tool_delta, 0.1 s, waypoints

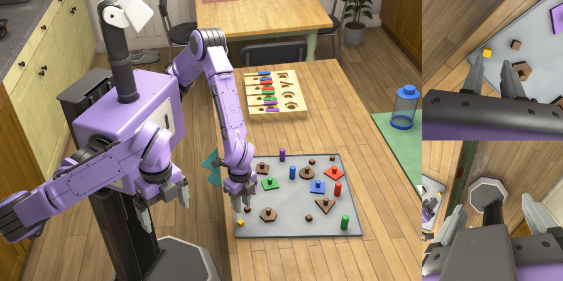R -163 742 677, 0 100 0, -77 0 -63, 94. L 16 996 927, 0 100 1, 76 0 65, 30. Base. Camera 1082, -5 62 78, 100 8 0

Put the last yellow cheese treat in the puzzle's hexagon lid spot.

R499499500500501500500 L494489501501499503500
